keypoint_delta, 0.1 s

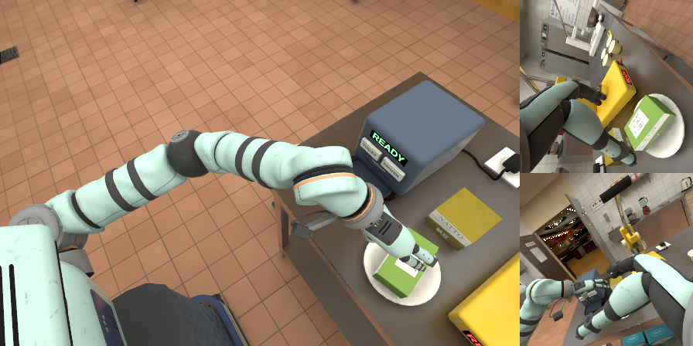R 55 324 -99, -17 20 97, 99 0 17, 81, tips 13 -10 103, 18 89 104, 3 90 105. L 175 474 132, 35 92 18, -71 13 69, 81, tips 12 10 103, 18 -89 104, 3 -89 105. Camera 647, -7 86 50, 100 8 0

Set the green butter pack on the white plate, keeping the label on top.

done
